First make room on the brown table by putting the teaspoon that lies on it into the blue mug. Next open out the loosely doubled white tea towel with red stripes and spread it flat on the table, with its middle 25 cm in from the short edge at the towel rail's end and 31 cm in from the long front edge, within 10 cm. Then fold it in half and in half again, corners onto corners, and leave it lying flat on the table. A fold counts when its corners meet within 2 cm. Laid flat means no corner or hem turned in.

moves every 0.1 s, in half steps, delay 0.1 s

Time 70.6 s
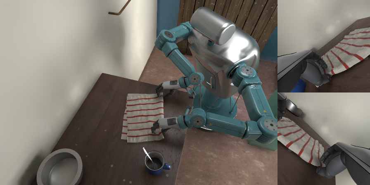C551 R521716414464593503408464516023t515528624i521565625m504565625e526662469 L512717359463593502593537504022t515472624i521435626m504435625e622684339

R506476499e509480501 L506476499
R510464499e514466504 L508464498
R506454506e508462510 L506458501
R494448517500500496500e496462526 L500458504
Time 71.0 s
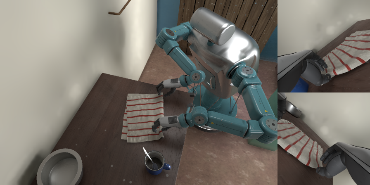C551 R522711414464593503408464516023t515528624i521565625m504565625e528658469 L513712359463593502593537504022t515472624i521435626m504435625e623683339

R476446535500500488500t500494500i500506500m500506500 L489468510t500505500i500495500m500494500
R460446553501500484500t500491500i500509500m500509500 L477480511t500511500i500489500m500489500
R446444568500500481500 L467486515t500516500i500484500m500484500e465484504
R441444576501498479500t500496500e460448607 L462488519t500518500i500482500m500483500
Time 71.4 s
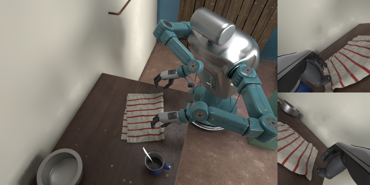C551 R518700421470595503406470516032t515523624i521570625m504570625e523650479 L511705360463593502593536504032t515476624i521430626m504429625e620681339

R440448583501494479500e473440620 L461490518t500518500i500482500m500482500
R442452586500488481500e473458627 L462494516t500518500i500483500m500483500
R442458589500482481500e467486633 L461492518
R443462592500476481500 L461492518
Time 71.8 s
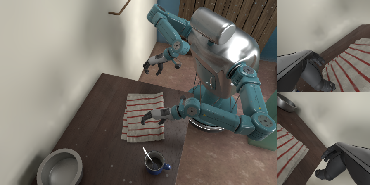C551 R506689438484599502402484511040t515519624i521574625m504574625e515640503 L503703364464593502593536504076t515498625i522407626m504407625e611678341

R448466588501476484500 L464496516499500497500
R454470578500478486500 L467502515498502492500
R465478556500484488500e487528570 L470506514497502489500
R479488534501492494500 L470512514498502487500
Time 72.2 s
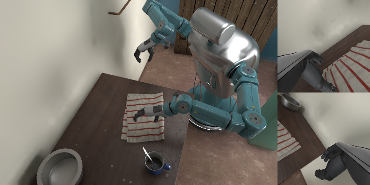C551 R496682456497600499400497494040t515519624i521574625m504574625e510643529 L495703367466594502594534504088t515505624i522402626m504402625e602677343

R491494515501496498500 L471516513500502486500
L474516512499504483500
L473516514498504485500
L473516514498504485500
